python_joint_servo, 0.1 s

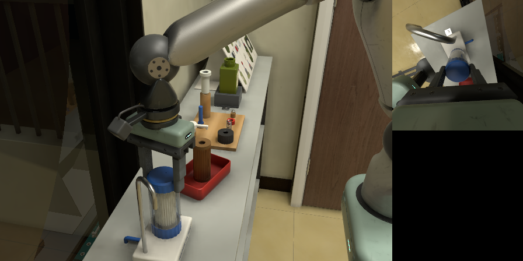R joints -22 22 5 93 -2 65 135, 507 231 145, 0 0 -100, 95 -30 0, 57. Torso joints 360. Camera 317 754 559, 21 -84 -49, -97 -23 -1
arm.servo_j([-0.386, 0.392, 0.094, 1.619, -0.036, 1.134, 2.360])
arm.gripper.move(0.057)
torso.move(0.360)

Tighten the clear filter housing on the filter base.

arm.servo_j([-0.436, 0.391, 0.031, 1.618, -0.018, 1.136, 2.650])
arm.gripper.move(0.047)
